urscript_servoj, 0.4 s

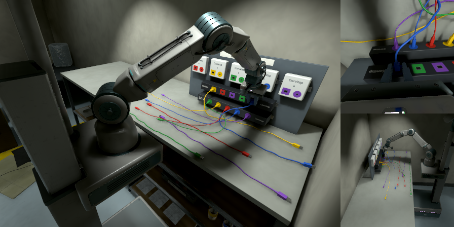R joints 36 52 28 76 -22 34 -9, 740 -202 137, 42 2 -91, -5 100 -1, 26. Torso joints 594. Base. Camera -162 -503 551, 60 62 -51, 72 -69 2
servoj([0.6228, 0.9065, 0.4944, 1.3212, -0.3822, 0.5893, -0.1585])
rq_move(195)
set_torso([0.594])
set_base([0.000, 0.000, 0.0000])

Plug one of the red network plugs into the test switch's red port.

servoj([0.6051, 0.7796, 0.3989, 1.4737, -0.3588, 0.5190, 0.0170])
set_base([0.000, 0.000, 0.0004])
